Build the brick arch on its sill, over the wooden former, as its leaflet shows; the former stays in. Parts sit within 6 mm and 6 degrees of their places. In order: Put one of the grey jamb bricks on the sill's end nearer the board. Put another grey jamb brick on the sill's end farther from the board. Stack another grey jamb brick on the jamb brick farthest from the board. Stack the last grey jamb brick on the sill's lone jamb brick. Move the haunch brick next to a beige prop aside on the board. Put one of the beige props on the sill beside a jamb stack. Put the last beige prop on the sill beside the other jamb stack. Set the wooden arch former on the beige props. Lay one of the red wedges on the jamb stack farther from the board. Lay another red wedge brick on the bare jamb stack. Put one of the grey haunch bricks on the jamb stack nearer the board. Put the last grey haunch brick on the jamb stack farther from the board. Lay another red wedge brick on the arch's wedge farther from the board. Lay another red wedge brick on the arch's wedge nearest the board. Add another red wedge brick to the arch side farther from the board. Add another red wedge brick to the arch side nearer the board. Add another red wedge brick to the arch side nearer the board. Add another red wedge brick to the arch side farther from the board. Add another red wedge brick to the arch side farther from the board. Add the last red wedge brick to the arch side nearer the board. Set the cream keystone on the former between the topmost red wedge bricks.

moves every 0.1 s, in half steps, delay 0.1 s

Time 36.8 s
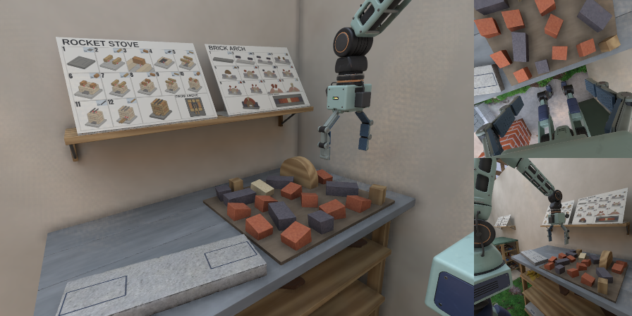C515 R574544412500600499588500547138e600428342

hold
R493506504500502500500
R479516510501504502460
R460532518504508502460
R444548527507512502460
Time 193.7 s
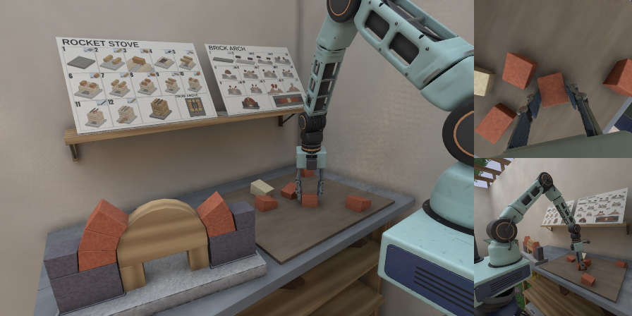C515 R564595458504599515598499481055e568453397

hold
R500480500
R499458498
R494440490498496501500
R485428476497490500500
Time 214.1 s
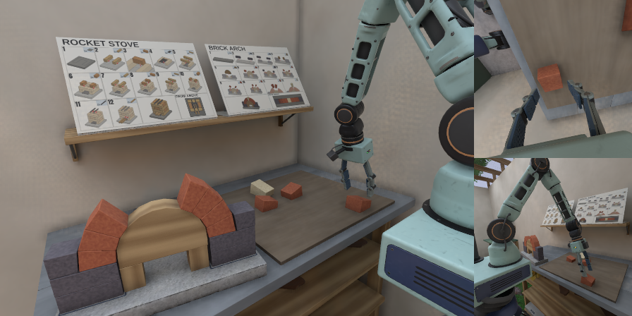C515 R602585446526595517444500583071e587441390

R504538499
R502536499
R500526500
R500516500
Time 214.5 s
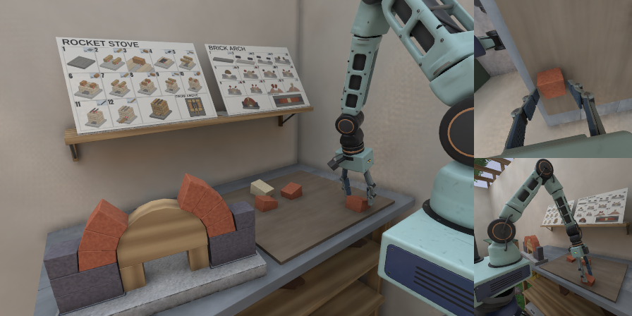C515 R603593446526595517444500583071e583446395

R500508500
hold
hold
R500498500500502500475
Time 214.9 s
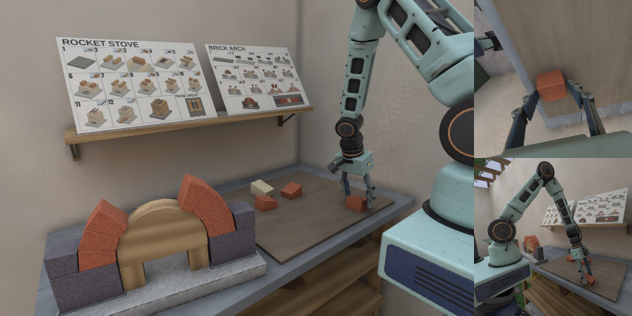C515 R603594446526595517444500583071e582447397

hold
R500500500500500500500
hold
R500500500
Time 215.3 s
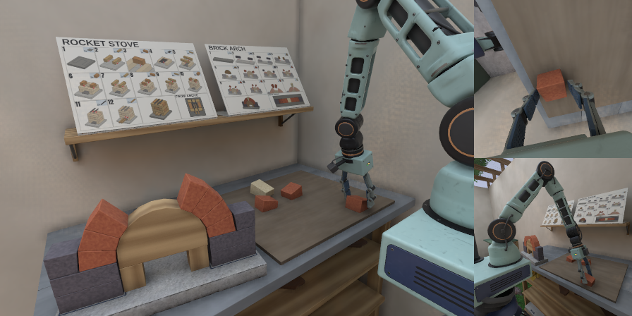C515 R603594446526595517444500583071e582447397

hold
hold
hold
hold
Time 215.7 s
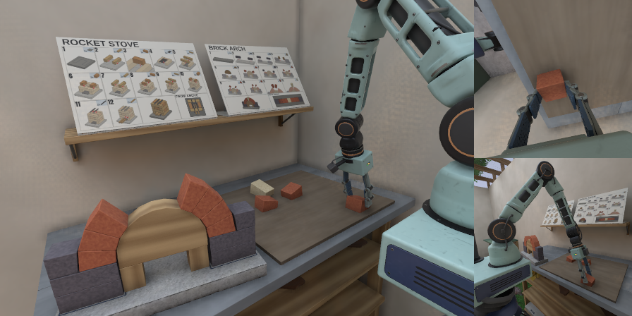C515 R603594446526595517444500583055e582447397

hold
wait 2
R495482497
R488460492
R476442484
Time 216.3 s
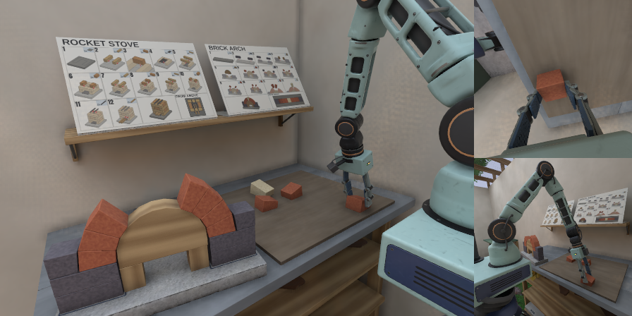C515 R603593446526595517444500583055e582446396

R459432477497500503500
R439428468495502507500
R423426458494504508500
R410430453492504509500
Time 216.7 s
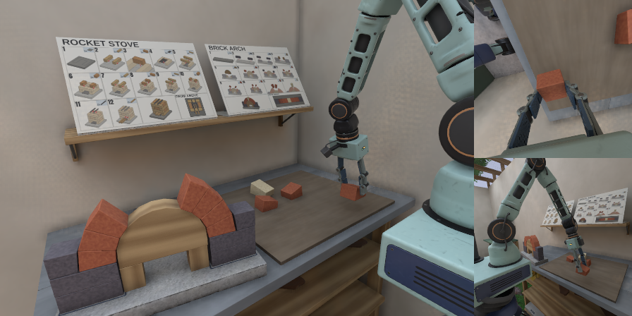C515 R594579441524596516445500583055e587437383

R406434451492504512500
R402436449490504513500
R404440448490504513500
R399442449489504515500
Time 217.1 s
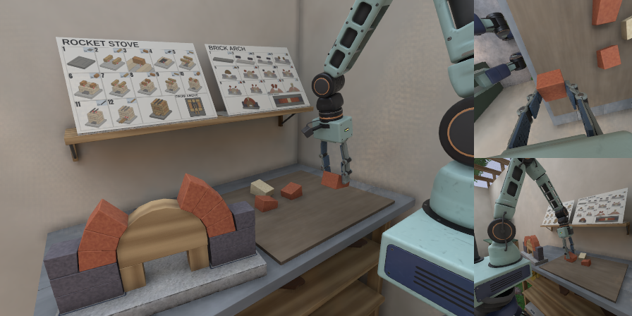C515 R571562429515598509447500585055e589430366

R399444449489504515500
R399444449489504515500
R399446449490504516500
R398448447490506516500
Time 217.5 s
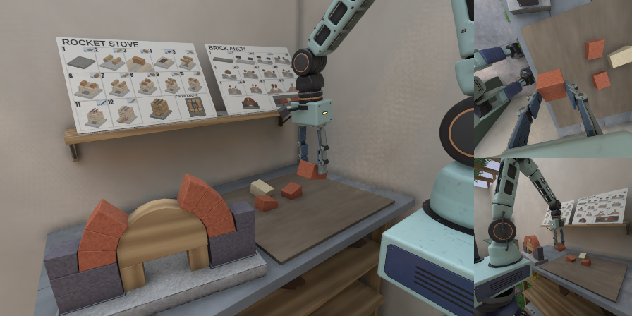C515 R552552420507600503450501587055e589428360

R397448446490506516500
R395448447489504517500
R395450447490504519500
R395454447490506519500
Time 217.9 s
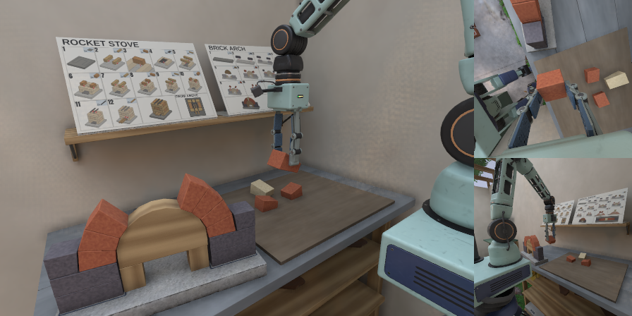C515 R530540408495600496453502588055e588427356

R397456446490506516500
R394458446490504519500
R394460446490504519500
R394464446490506519500
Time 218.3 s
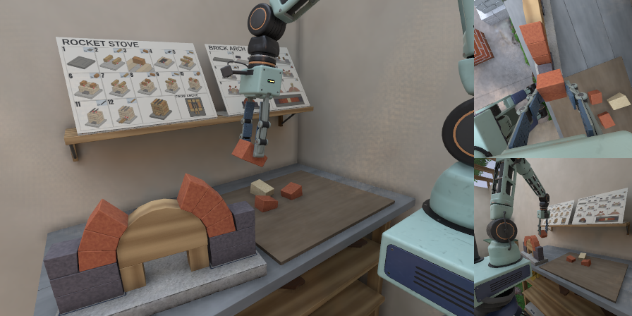C515 R507531397483598489456502590055e586428356

R393470444491506518500
R391478443493506519500
R390486441493504519500
R391500443493504519500
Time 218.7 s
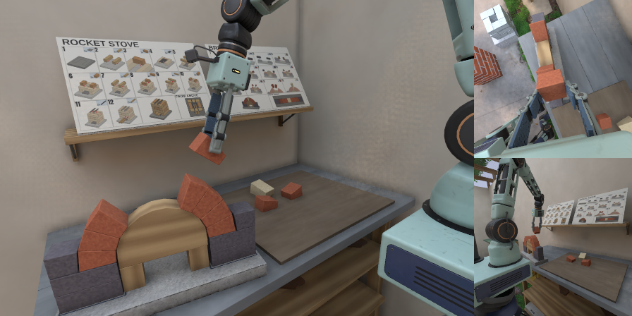C515 R484525385470594485460502592055e580429359

R393516444493504519500
R398534445494504518500
R406548451497504515500
R427554460499502511500
